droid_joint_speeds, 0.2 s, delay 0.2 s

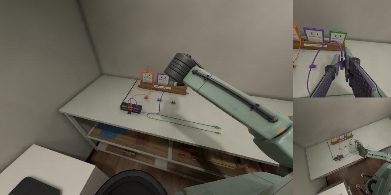R joints 109 101 -61 129 65 -85 -125, 603 -366 276, 56 -61 -56, -62 -76 20, 10. Torso joints 605. Base. Head -20 41. Camera 235 -29 543, 71 -26 -66, -34 -94 0

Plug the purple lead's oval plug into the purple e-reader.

[-0.48, -0.22, -0.44, -0.53, -0.70, 0.61, -0.16, 1.00, 0.000, 0.000, 0.000, 0.00, 0.00, 0.00]
